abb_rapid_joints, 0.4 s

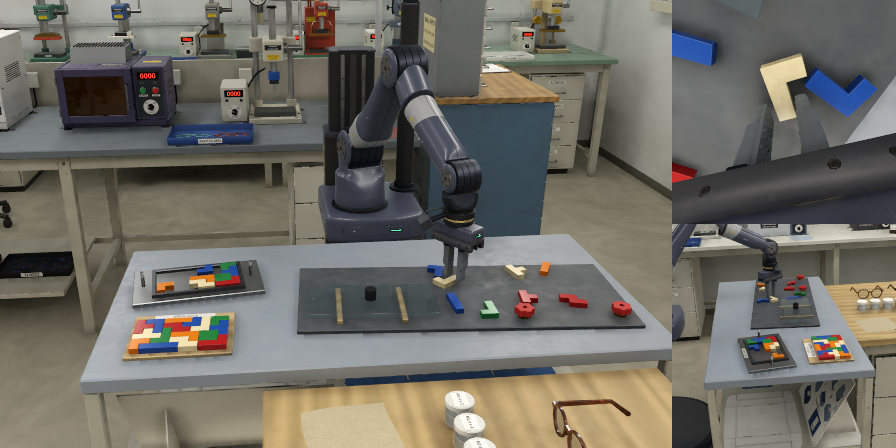R joints -15 49 68 0 63 70, 581 141 33, -1 0 -100, -82 -57 0, 24. Torso joints 424. Base. Camera 1923 -259 716, -92 9 -38, 10 99 0
MoveAbsJ [-15.1,49.2,68.5,0.0,62.6,70.0], vmax, fine, tool0;
g_MoveTo 23.8;
Set_torso [424.0];
Set_base [0.0,0.0,0.0];

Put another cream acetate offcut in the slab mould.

MoveAbsJ [-15.1,49.6,68.6,0.0,62.0,70.0], vmax, fine, tool0;
Set_base [-0.1,0.2,0.0];
